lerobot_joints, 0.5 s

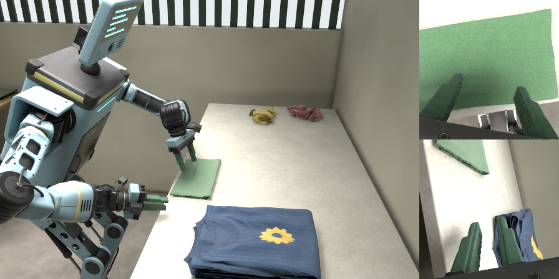R joints 94 79 -116 138 -48 -44 29, 434 -247 850, 87 40 -27, 30 0 95, 20. L joints 91 9 -66 106 49 -109 55, 477 -14 884, 29 -6 -95, -40 -92 -7, 66. Torso joints 383. Base. Camera 710 -1223 1540, -11 90 -41, 99 13 0
{"right_j1.pos": 94.3, "right_j2.pos": 79.0, "right_j3.pos": -115.6, "right_j4.pos": 138.0, "right_j5.pos": -48.0, "right_j6.pos": -44.3, "right_j7.pos": 29.2, "right_grip.pos": 18, "left_j1.pos": 90.6, "left_j2.pos": 9.4, "left_j3.pos": -65.7, "left_j4.pos": 106.4, "left_j5.pos": 48.7, "left_j6.pos": -108.9, "left_j7.pos": 55.2, "left_grip.pos": 60, "t1.pos": 382.6, "forward.pos": 0.0, "left.pos": 0.0, "turn_left.pos": 0.0}

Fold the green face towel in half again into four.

{"right_j1.pos": 94.9, "right_j2.pos": 82.4, "right_j3.pos": -115.0, "right_j4.pos": 136.4, "right_j5.pos": -52.3, "right_j6.pos": -38.5, "right_j7.pos": 33.8, "right_grip.pos": 18, "left_j1.pos": 98.2, "left_j2.pos": -0.2, "left_j3.pos": -73.4, "left_j4.pos": 87.3, "left_j5.pos": 57.6, "left_j6.pos": -105.7, "left_j7.pos": 66.4, "left_grip.pos": 60, "t1.pos": 382.3, "forward.pos": 0.0, "left.pos": 0.2, "turn_left.pos": 0.0}
